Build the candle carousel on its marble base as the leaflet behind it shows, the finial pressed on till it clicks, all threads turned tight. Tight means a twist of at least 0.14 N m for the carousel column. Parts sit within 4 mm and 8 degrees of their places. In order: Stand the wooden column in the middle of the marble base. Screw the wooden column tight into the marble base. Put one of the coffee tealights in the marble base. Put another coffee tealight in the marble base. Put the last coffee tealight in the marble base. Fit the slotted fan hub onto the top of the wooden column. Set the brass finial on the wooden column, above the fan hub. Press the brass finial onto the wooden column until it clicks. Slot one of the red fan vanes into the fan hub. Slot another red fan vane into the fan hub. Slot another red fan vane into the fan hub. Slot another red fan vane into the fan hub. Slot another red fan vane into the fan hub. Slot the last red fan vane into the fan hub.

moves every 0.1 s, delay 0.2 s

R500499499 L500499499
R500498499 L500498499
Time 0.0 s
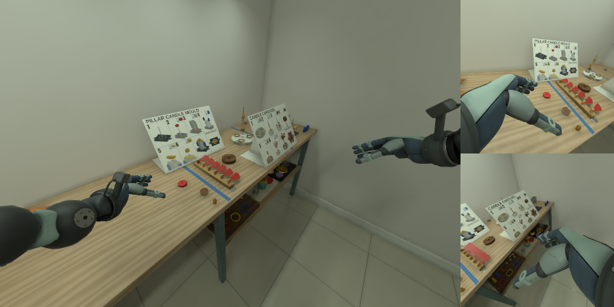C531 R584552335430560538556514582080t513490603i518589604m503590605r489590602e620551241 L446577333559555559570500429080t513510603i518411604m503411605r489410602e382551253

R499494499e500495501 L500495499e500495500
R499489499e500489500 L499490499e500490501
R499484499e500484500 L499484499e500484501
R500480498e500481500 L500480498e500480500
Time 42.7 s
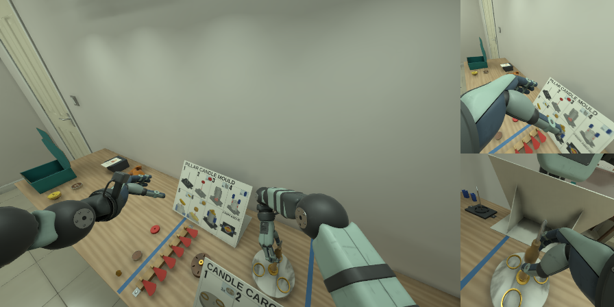C531 R544648322546584471447500415035t513515605i520563606m505563605r492534556e547567299 L446576332559555558570500429080t513510603i518411604m503411605r489410602e383551252

Rt500505500i500494500m500495500
Rt500505500i500493500m500495500
Rt500505500i500493500m500495500
Rt500502499i499497499m500499499
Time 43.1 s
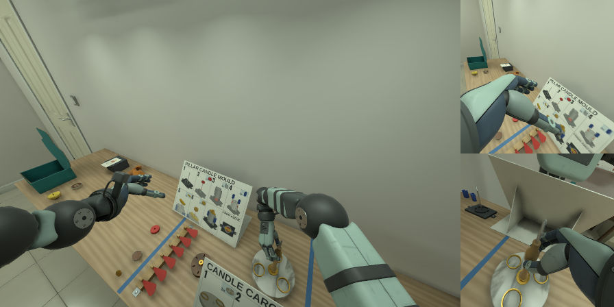C531 R544648322546584471447500415022t513521605i521556606m505557605r492534556e547567299 L446576332559555558570500429080t513510603i518411604m503411605r489410602e383551252

Rt501511497i498494498m500496498r500500499
Rt502522492i498489496m500491496r500500497
Rt503529488i498485494m500487494
Rt503528489m500488495
R501499499500504500500i497484494m499487495r500500498
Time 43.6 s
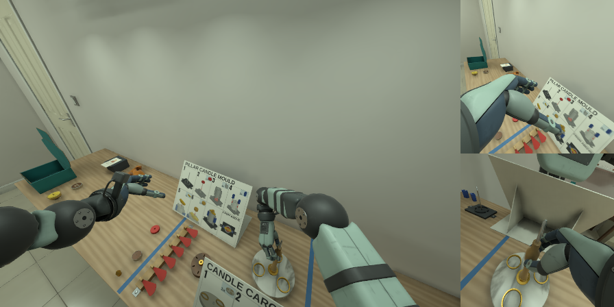C531 R544648322545584471447500415019t513523604i520554606m505555605r492534554e547567299 L446576332559555558570500429080t513510603i518411604m503411605r489410602e383551252

R501499499500512500500r500500498
R502499500500523500500r500500498
R503499501500533500500
R503499501500541500500r500500498
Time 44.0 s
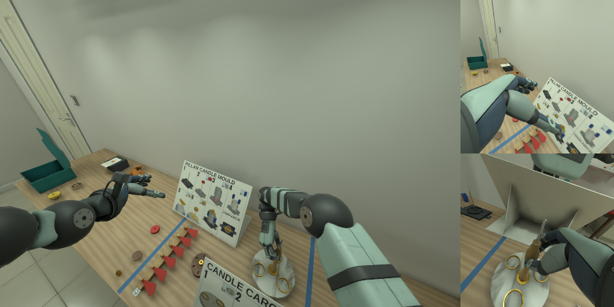C531 R544648322542584467437500422018t512523604i520554605m505555605r492534551e549567299 L446576332559555558570500429080t513510603i518411604m503411605r489410602e383551252

R504499501500545500500
R504499500500548500500
R505499500501548500500r500501498
R505499499501549500500e573508467
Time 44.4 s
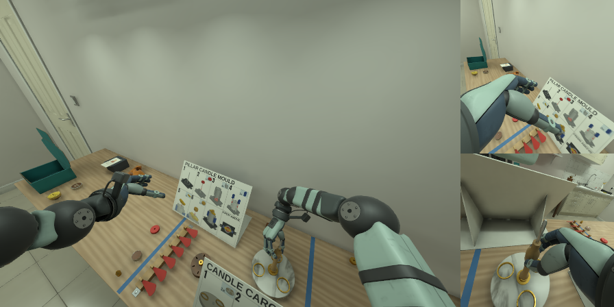C531 R544648322517584449405501470018t512523604i520554605m504555605r492534549e569567298 L446576332559555558570500429080t513510603i518411604m503411605r489410602e383551252

R505499499500548500500
R505499498500548500500
R505500498501548500500t505528489r500501499
R505500497501549501500
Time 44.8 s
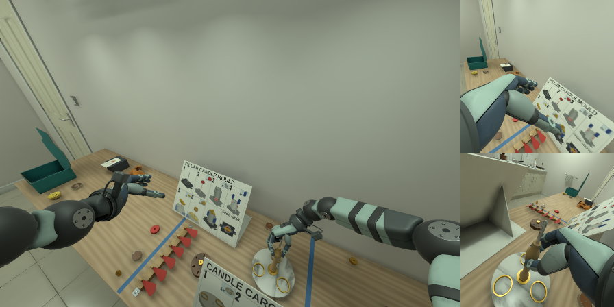C531 R544648322480584450408501538018t512523604i520554605m504555605r492535548e598570285 L446576332559555558570500429080t513510603i518411604m503411605r489410602e382551252

R504500497501549501500
R503500496500549500500
R503500496500549500500
R502500496501547500500
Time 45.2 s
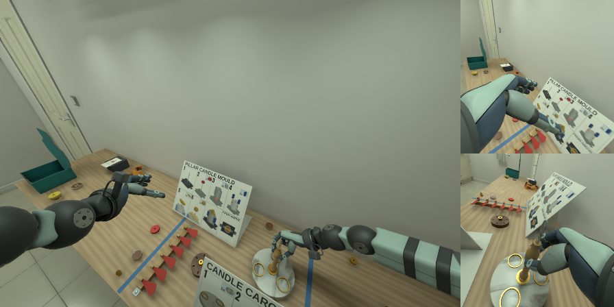C531 R544648322453585475454500589018t512523604i520554606m504555605r492535547e617575266 L446576332559555558570500429080t513510603i518411604m503411605r489410602e382551252

R501500496501544500500e500507501
R501500497500537501500
R501500497500529501500
R501500498501519500500
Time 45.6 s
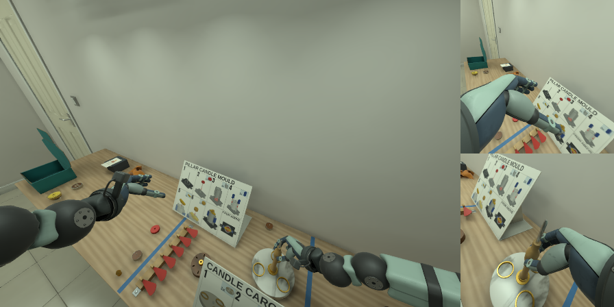C531 R544649322448585509517500599018t513523604i520554606m504555605r492536547e621578259 L446576333559555558570500429080t513510603i518411604m503411605r489410602e383551253

R501500499501511500500
R501499499500505500500
hold
hold
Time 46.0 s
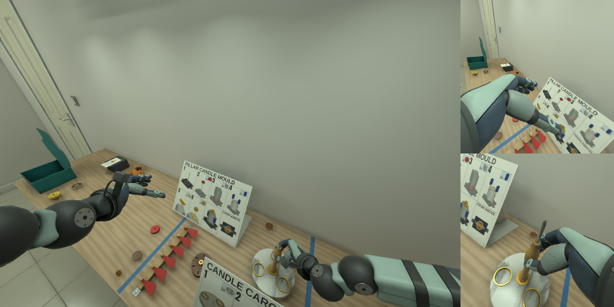C531 R544649322451584522541500591018t513523604i520554606m504554605r492536547e617577267 L446577333559555558570500429080t513510603i518411604m503411605r489410602e383551252

hold
Rt502523492i498487496m500490496r500501500
Rt501509498i499495499m500496499r500501500
Rt500499500i500501500m500501500r500499500
Rr500499500
Ri500501500m500501500
Rt500500499i500501500m500501500
Rt500499500i500503500m500503500
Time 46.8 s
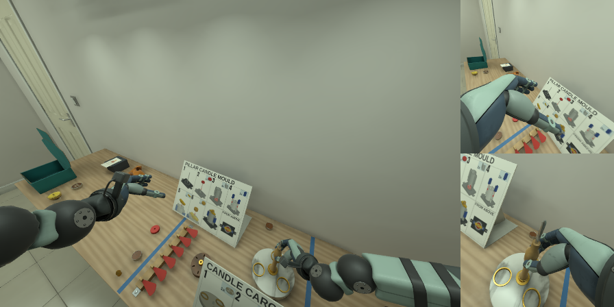C531 R544649322451585522541500591022t513520605i520556606m504556605r492535547e617576267 L446577332559555558570500429080t513510603i518411604m503411605r489410602e383551252

Rt500495500i500506500m500506500r500500502
Rt500492500i500508500m500509500r500499504
Rt500494500m501506500r500499504
Rt500497500r500499505
Rr500499505
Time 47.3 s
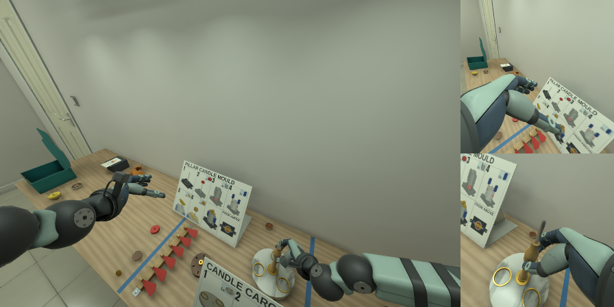C531 R544649322451585522541500591032t513516605i520561606m504561605r492535548e616576267 L446577332559555558570500429080t513510603i518411604m503411605r489410602e382551252

R500500499500499500500
R500500499500492500500t500501500
R501500500500482499500
R502499502500470499500
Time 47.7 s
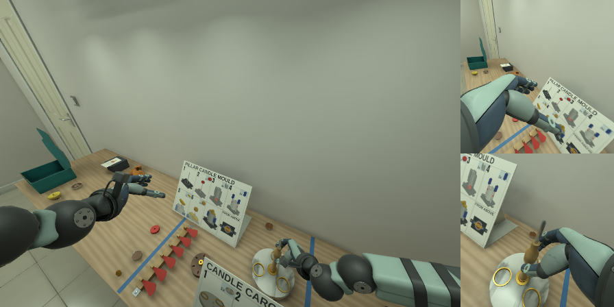C531 R544649322451585521540500591038t513513605i521565606m505564605r492533554e617576267 L446577332559555558570500429080t513510603i518411604m503411605r489410602e382551252

R502498503500459500500
R501499504500451500500
R499499504500447500500
R497499503500445500500e481493533
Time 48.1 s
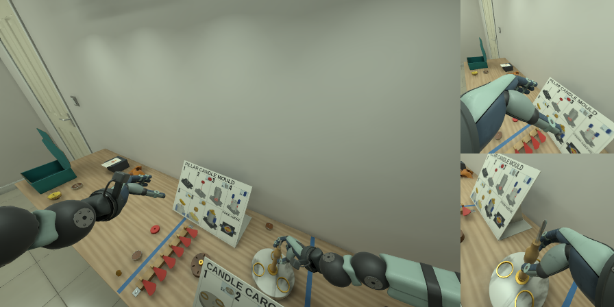C531 R544649322447585501502501600038t513514605i521565606m505564605r492533555e621577259 L446576332559555558570500429080t513510603i518411604m503411605r489410602e382551253

R496498502499445500500
R495498501499445500500
R495498501499444500500
R494498500500445501500
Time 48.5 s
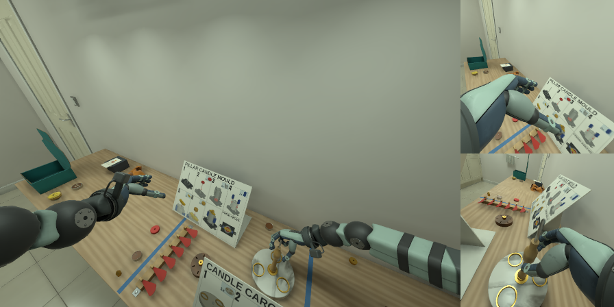C531 R544649323465585460425501567038t513514605i521565606m505564605r492533555e609573276 L446577332559555558570500429080t513510603i518411604m503411605r489410602e382551252

R494498499500445501500
R495499498500445500500
R495498497500446499500
R495498496500448500500
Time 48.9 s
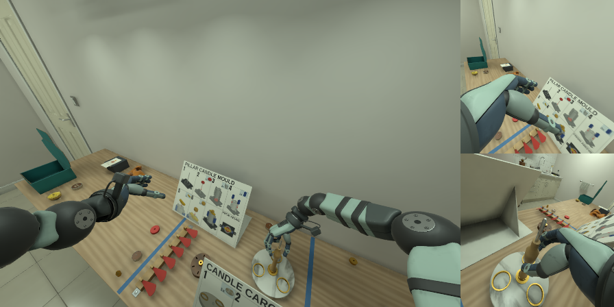C531 R544649323498585447400500504038t513514605i521565606m505564605r492533555e587569292 L446577332559555559570500429080t513510603i518411604m503411605r489410602e382551252

R496499496500454500500
R498500496500464500500
R500499496500474499500
R501500497500485500500
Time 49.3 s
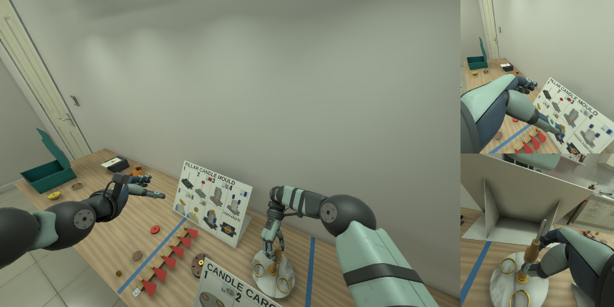C531 R544648323534585459423500436038t513514605i521565606m505564605r492533555e558568300 L446577332559555559570500429080t513510603i518411604m503411605r489410602e383551252

R501500498500492500500
hold
hold
hold
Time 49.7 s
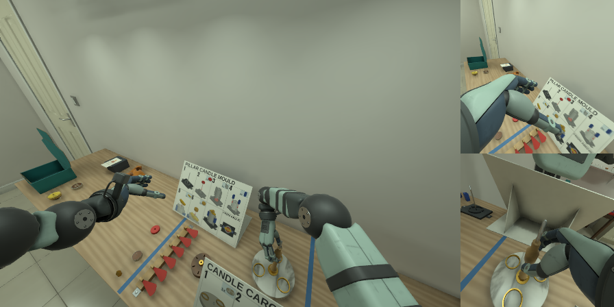C531 R544648323544585470443500418038t513514605i521565606m505564605r492533555e548567299 L446577332559555559570500429080t513510603i518411604m503411605r489410602e383551252

Rt500503500i499495499m500497500
Rt500505500i499493499m500495500
Rt500505500
Rt500505500i500495500m500495500
Rt500505500i500496500m500495500
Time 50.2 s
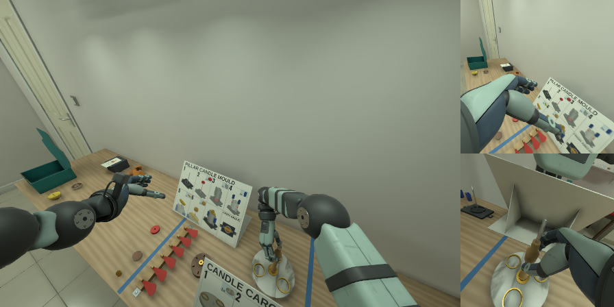C531 R544648323544585470443500418030t513517605i520560605m505561605r492533555e548567299 L446577332559555558570500429080t513510603i518411604m503411605r489410602e383551252

Ri500501500m500495500
Rt500505500m500495500
Rt500501500i500499500m500499500
Rt500510497i500494499m500495498
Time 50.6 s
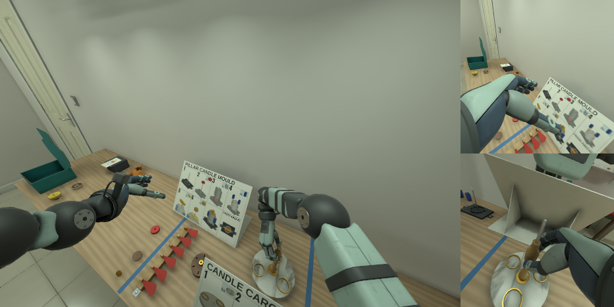C531 R544648323544585470443500418023t513522605i520558605m505557606r492533555e548567299 L446577332559555558570500429080t513510603i518411604m503411605r489410602e383551252

Rt502520493i499488497m500490495r500500498
Rt503527489i498486496m499486494
Rr500500497
R501499499500504500500t502524491
R502499499500512500500t501518494i499490497m500490496r500500498
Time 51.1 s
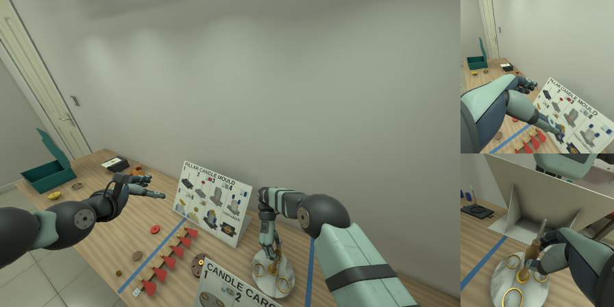C531 R544648323544585470443500418019t513524604i520556605m505556605r492533554e548567299 L446577332559555558570500429080t513510603i518411604m503411605r489410602e383551252

R502500500500523500500t502519493i499489497m500489496r500500498
R503500500500533500500i499490497m500490496r500500498
R505499501500541500500r500500498
R505499500500546500500t502519494r500501498
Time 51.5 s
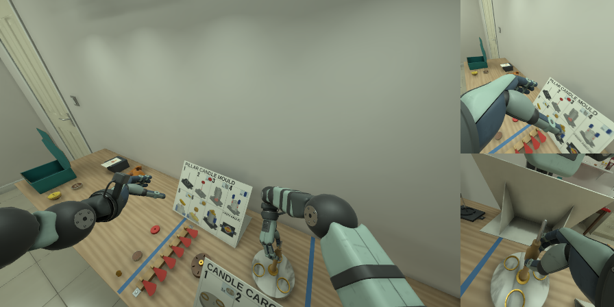C531 R544648323539584463430500428019t512524604i520556605m505555605r492533551e554568300 L446577332559555558570500429080t513510603i518411604m503411605r489410602e383551252

R506499499501548500500t502520493
R506499499501549500500t503523492i498488497m500488496r500501498
R506499498500549501500t503520493i499490497m500489496e575512464
R506499497500548501500t503522492i498488497m500488495r500501499e569517457
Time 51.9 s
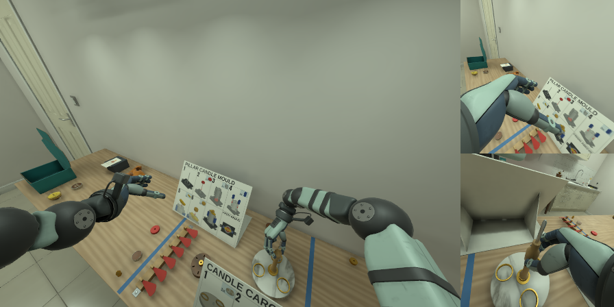C531 R544649322505585447400501492019t512524604i520556605m505556605r492534549e586568292 L446577332559555558570500429080t513510603i518411604m503411605r489410602e383551252

R506500497501548500500r500501499e562517451
R505500496501549500500i498488496
R504500495500549500500t504524490i498486495m499486494r500501499
R504500495500549500500t504526490r500501500
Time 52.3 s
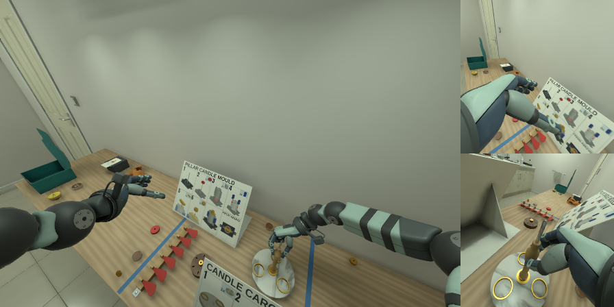C531 R544649322470585457418500557019t512524604i520556606m506556605r492535547e612574273 L446577332559555558570500429080t513510603i518411604m503411605r489410602e382551252

R503500494500549500500m499485493
R502500494501550501500
R501500494501548501500
R500500494500544500500e496503509
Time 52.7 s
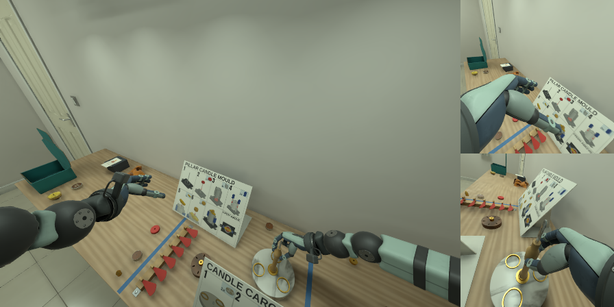C531 R545649322451585482466501594019t513525604i520556605m505556605r492536547e620577260 L446577332559555558570500429080t513510603i518411604m503411605r489410602e383551252

R500500495500537500500e490500522
R499500496500527500500
R500500496500517500500
R500499497500509500500t502519493i499489496m500489495
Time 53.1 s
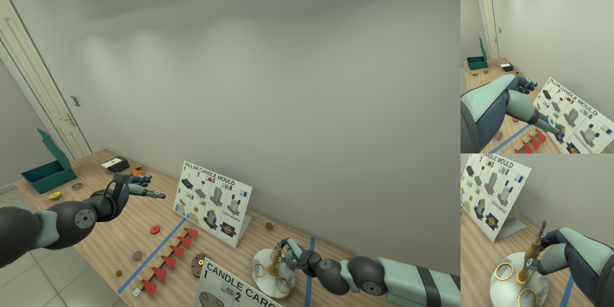C531 R544649321450585518533500594019t513524604i520556605m505556605r492536547e619578264 L446577332559555558570500429080t513510603i518411604m503411605r489410602e383551252

R500499498500504500500t502518494i499489497m500490496
hold
hold
Rt502520493m499489495
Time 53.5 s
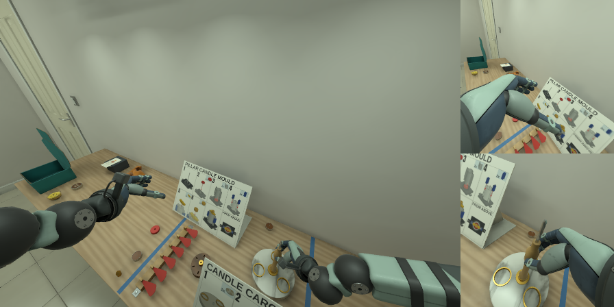C531 R544649321453585524544500590019t513524604i520556605m505556605r492536547e615577269 L446577332559555558570500429080t513510603i518411604m503411605r489410602e382551252

Rt503522492i498487496m499488495
Rt501513496i499493498m500493497
Rt500501500i500499500m501499500
Rt500499500i500501500m501501500
Rt500499500
Ri500501500m500501500
Rt500499500i500501500
Rt500495500i500504500m500504500
Rt500491500i500508499m499508499r500499504
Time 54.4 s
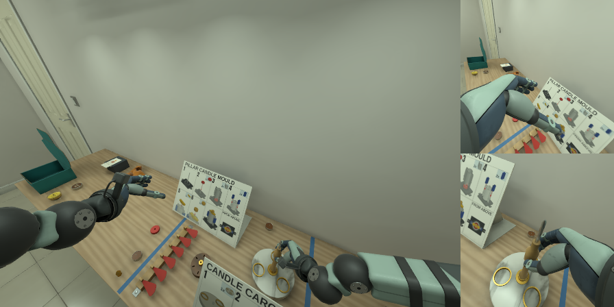C531 R544649321453585523544500590024t513522604i520559606m506558606r492536547e615577269 L446577332559555558570500429080t513510603i518411604m503411605r489410602e382551252

Rt500493500i500506499m499508499
Ri500503500m500504500r500499504
Rr500499504
Rm500499500r500499504
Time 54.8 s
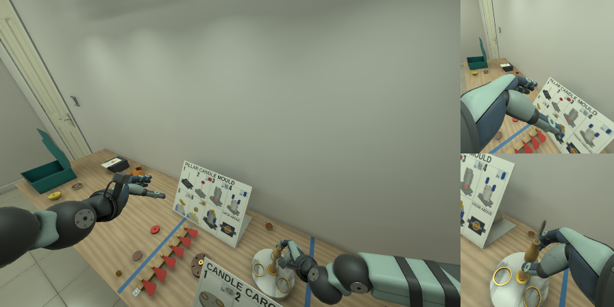C531 R544649321453585523544500590037t513515604i520565605m505565605r492535550e615577269 L446577332559555558570500429080t513510603i518411604m503411605r489410602e382551252

R501501499500497500500m500499500r500499504
R501502500500489500500
R502501502499478500500
R502499503500465500500
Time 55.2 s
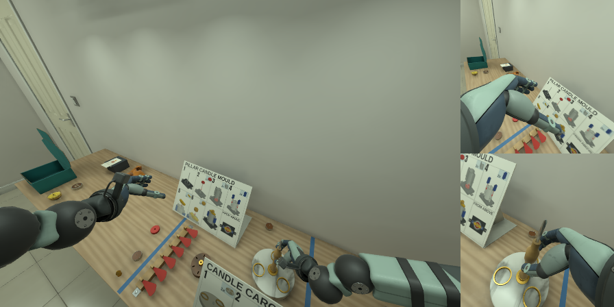C531 R544649321452585521541500591038t513514604i520565606m505565605r492534555e616577268 L446577332559555558570500429080t513510603i518411604m503411605r489410602e383551252

R502499504500455501500
R501499504500448501500
R499498504500446500500e488496521
R497499503500445500500e479493536
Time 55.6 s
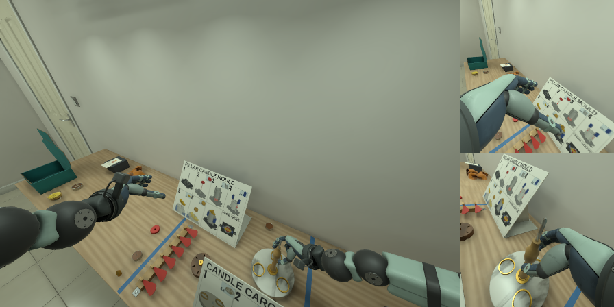C531 R544650322447585494490501599038t513514604i520565606m505565605r492534556e621578259 L446577333559555559570500429080t513510603i518411604m503411605r489410602e382551253

R495499502500445500500
R495498501500444500500
R495498500499444500500
R494498499499445500500
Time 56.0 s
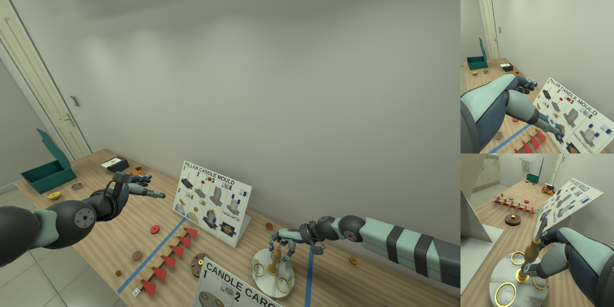C531 R544649323471585456416500555038t513514604i520565606m505565605r492534556e608573277 L446577332559555559570500429080t513510603i518411604m503411605r489410602e382551252

R494498499500446500500
R494499498500445500500
R495499497500446500500
R496498496500450500500
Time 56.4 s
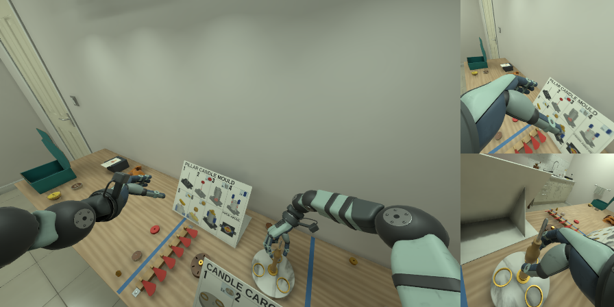C531 R544649322511585448402501480038t513514604i520565606m505565605r492534556e577568296 L446577332559555559570500429080t513510603i518411604m503411605r489410602e383551252

R497499496500459500500
R499499496500469500500
R500500497500480500500
R501500497500489499500
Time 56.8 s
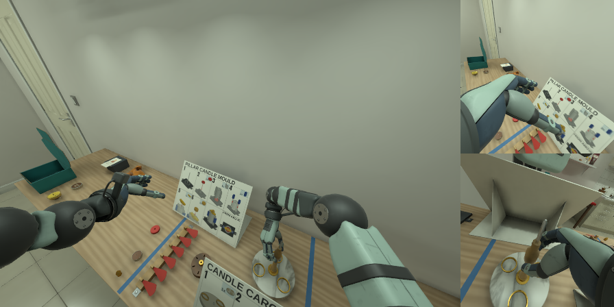C531 R544649322537585462428500431038t513514604i520565606m505565605r492534556e557568300 L446577332559555559570500429080t513510603i518411604m503411605r489410602e383551252

R501501498500495499500
R501500498500498500500
hold
hold
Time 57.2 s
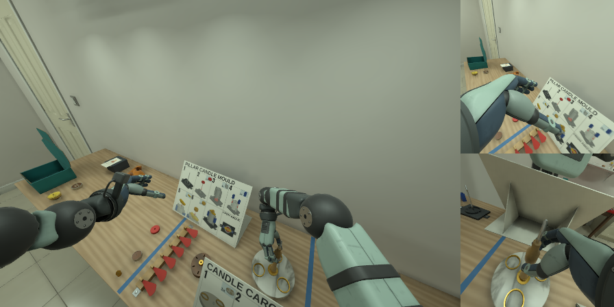C531 R544649323543584468439501420038t513514604i520565606m505565605r492534556e549567299 L446577332559555558570500429080t513510603i518411604m503411605r489410602e383551252

Rt500501500i500498500m500499500
Rt500505500i500494500m500495500
hold
Rt500505500i500494500m500495500
Rt500504500i500494500m500495500
Rt500504500i500494500m500495500
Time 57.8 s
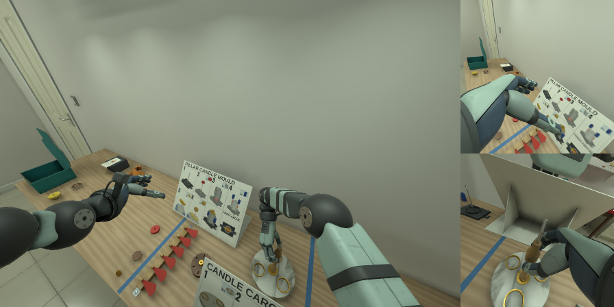C531 R544649322543584468439501420029t513518604i520560606m505560605r492534556e549567299 L446577332559555558570500429080t513510603i518411604m503411605r489410602e383551252

Rt500504500i500494500m500495500
Rt500499500i499498500m500495500
Rt501509498i499495498m500496498r500500499
Rt502520494i498490496m500492496r500500497
